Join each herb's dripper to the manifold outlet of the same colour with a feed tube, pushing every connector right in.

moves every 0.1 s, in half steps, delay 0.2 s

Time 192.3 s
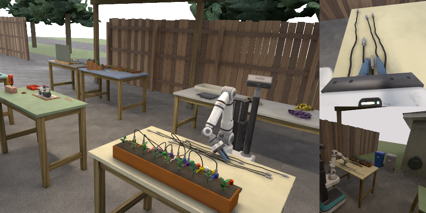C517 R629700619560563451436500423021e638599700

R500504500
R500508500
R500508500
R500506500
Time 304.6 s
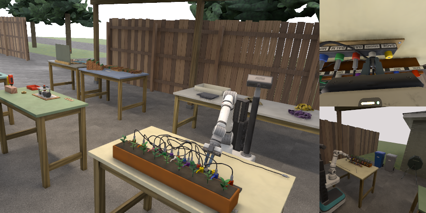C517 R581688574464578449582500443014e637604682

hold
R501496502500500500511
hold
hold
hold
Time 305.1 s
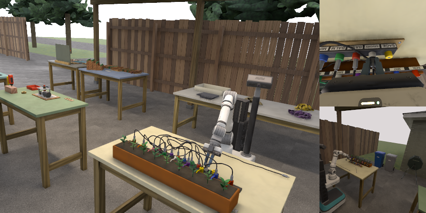C517 R581688574464578449582500443014e637603682

hold
hold
R503482508505496496500
R511460517511492494500
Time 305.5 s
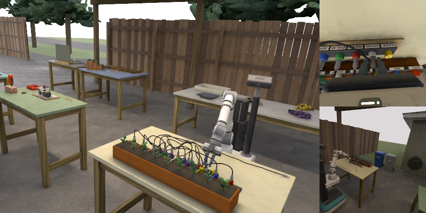C517 R581688575464578449582500443025e637603682

R520434525515488490500
R525420531520486487500
R526408536524484486500
R525402544527482486500
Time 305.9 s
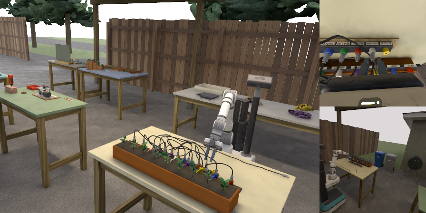C517 R584679578471583453585500448025e638602686

R513414556529480485500
R497430571530480486500
R477452587533480487500
R464468597534480488500
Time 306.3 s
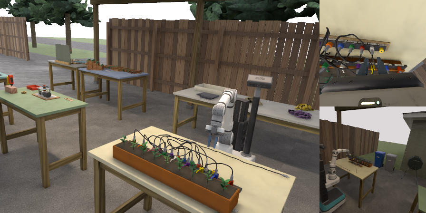C517 R587661588485593466591500459025e639601690

R451488602533482490500
R443500606531482491500
R439508607532482492500
R437510608532482492500
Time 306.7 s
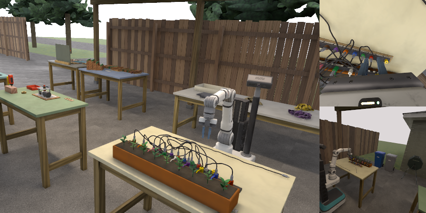C517 R580655606496599485596500472025e636601691

R437512608532482495500
R437512608533482497500
R437516608533482497500
R436522606533482500500
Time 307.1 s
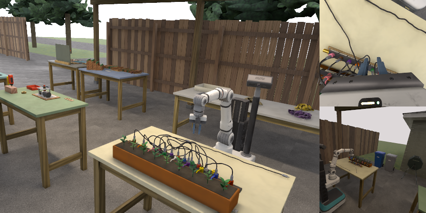C517 R569656628502600506599499485025e631601692

R436524606533482500500
R438524605533482500500
R435528605534482501500
R435530605532482502500
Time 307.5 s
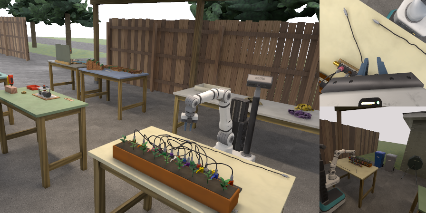C517 R557660648501596527600499498025e627602693

R435530605532482505500
R434530603532480505500
R437534601533480507500
R439540597533480507500
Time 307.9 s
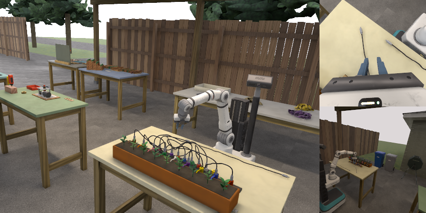C517 R544666669496589546599499510025e623603694

R447554585532480508500
R457566572532482508500
R471572551527484509500
R480570536522486508500
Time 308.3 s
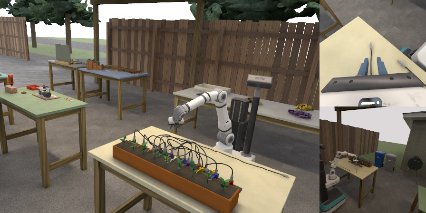C517 R534673685487579561598499522025e620604695

R487558526518488506500
R490544520514490504500
R495526509
hold
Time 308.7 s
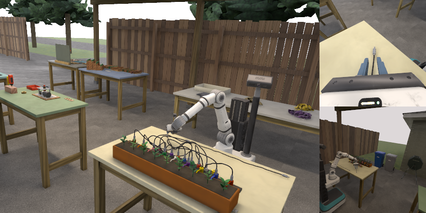C517 R530687694476566571595499532025e616606694

hold
hold
R496508518501506502500
R494516538504512502500
R491526556504516502500
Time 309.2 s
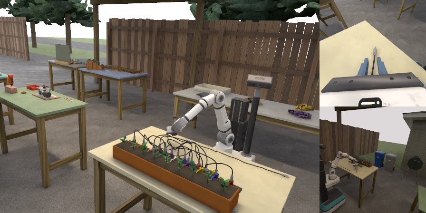C517 R529690695475565572594500533025e615606693

R489528560503518500500
R489532554503518500500
R492532542503514500500
R497530522503508500500
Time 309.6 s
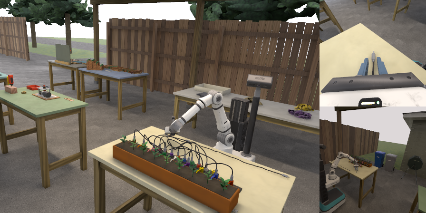C517 R528694704481563576597500524025e610608694

R499524508
R500516500
hold
hold
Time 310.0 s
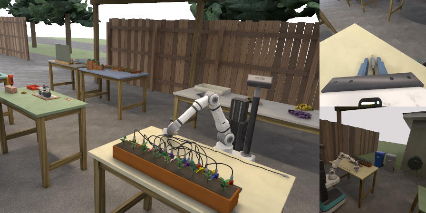C517 R527699710487562578598500517025e605610694

hold
R500500500500500500475
hold
hold
hold
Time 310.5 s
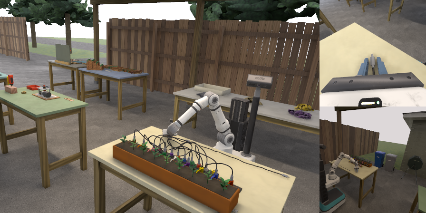C517 R527701710487561578598499517025e605611694

hold
hold
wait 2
R500478500493502501500
R500454497486506498500
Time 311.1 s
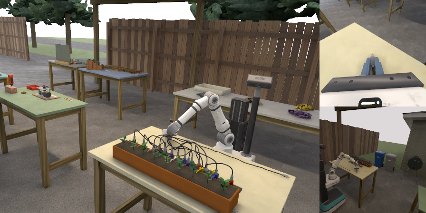C517 R527701710487561578598499517012e605611694

R504428492479512496500
R506418482475514497500
R508414455470516498500
R513418429468518498500
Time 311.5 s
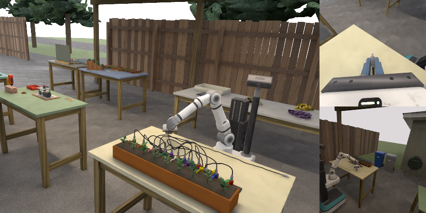C517 R527691708492569572599500512012e608608697

R513430406468518498500
R515438399468518498500
R515442394467516500500
R515446389467516500500
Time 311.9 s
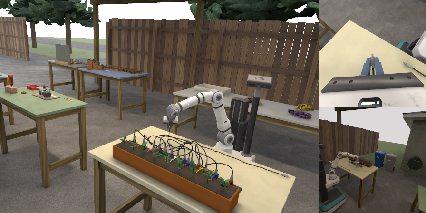C517 R529675694500583555600500500012e613606698

R513450388467518503500
R513454388467518503500
R514456385468518505500
R514460382468518505500
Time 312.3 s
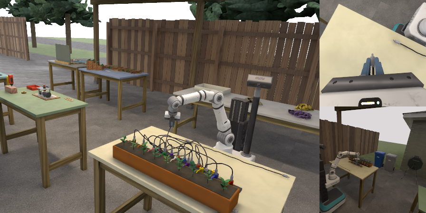C517 R532664672504593535599500488012e612607694

R511462382467518506500
R511462382467516506500
R511460382468516508500
R510464380469518509500
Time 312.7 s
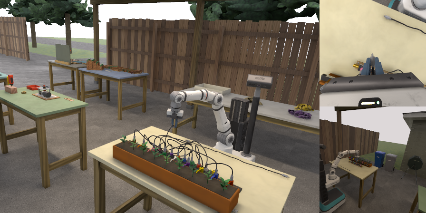C517 R534656648503599514597500477012e611608690

R510464380467518510500
R510468380469516512500
R509474379469516512500
R507480377468518515500
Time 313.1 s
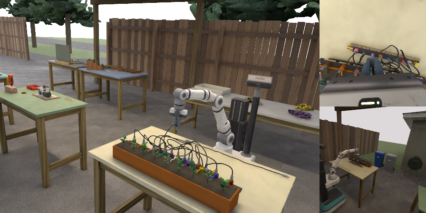C517 R537648624497600492594500465012e611611684

R507490377468518515500
R506502378467518516500
R501520385468518518500
R496536398468518518500
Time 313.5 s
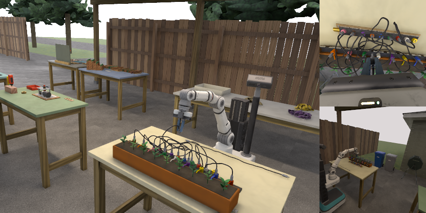C517 R538645600486595473589500454012e612612678

R489558425471516518500
R481578454474516518500
R480580475480514516500
R482570484483510514500
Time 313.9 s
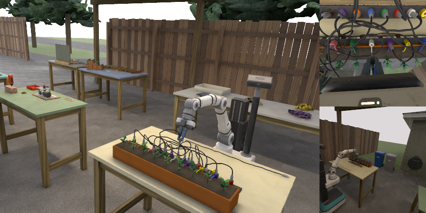C517 R537654581471586457583499444012e616612675

R484556487487508510500
R488542491491506507500
R496524495
R499508498497502502500
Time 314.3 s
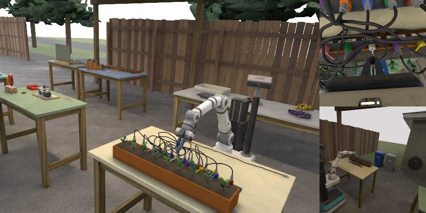C517 R534667578461578451578500438012e618610676

R500500500
R501500502500500500500
hold
hold
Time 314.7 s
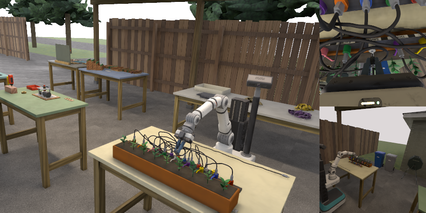C517 R533669577459576450577500437012e618610676

R498504501
R498510501
R498514501
R500514500
R500514500
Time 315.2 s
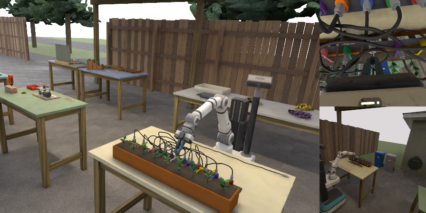C517 R533670577459576450577500437012e618610676

R500516500
R501522502
R500530500505500496500
R498528501
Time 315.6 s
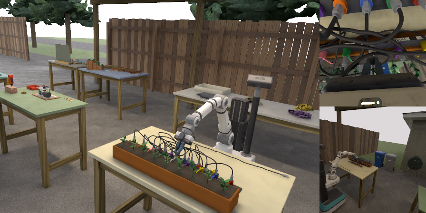C517 R533672577459575449577499437012e618611676

R497526500
R498522501
hold
R498514501
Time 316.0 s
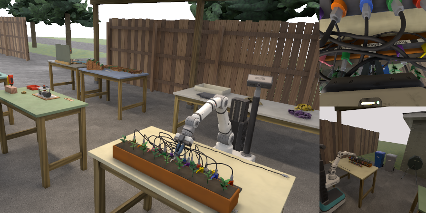C517 R534674577459576449578499437012e617611675

R498506501504500499500
R500502503
R500498503502500499500
hold
hold
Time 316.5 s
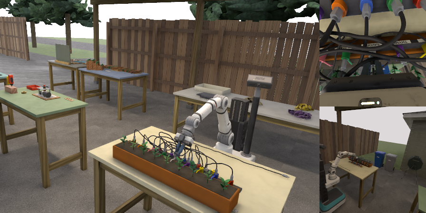C517 R534674577459576450577500437012e618611676

R500498503501500502513
hold
hold
hold
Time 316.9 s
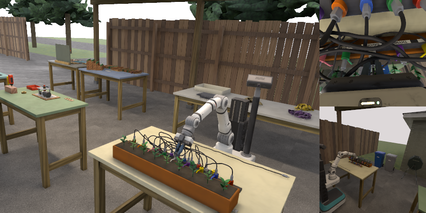C517 R534674577459576450578500437013e618611676

hold
hold
R507480509503506495500
R515458519508512491500
R522432531511518489500
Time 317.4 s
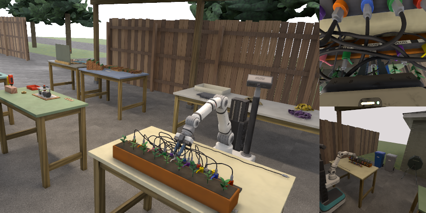C517 R533674578459576450578500437025e618611676

R526422536514522486500
R531412542518526484500
R542412543520528480500
R558430538518528478500
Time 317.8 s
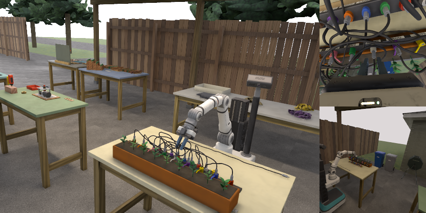C517 R537663583460583460570499429025e620609677

R575454530517528476500
R593480524516528475500
R606496518515530473500
R615510511513530474500
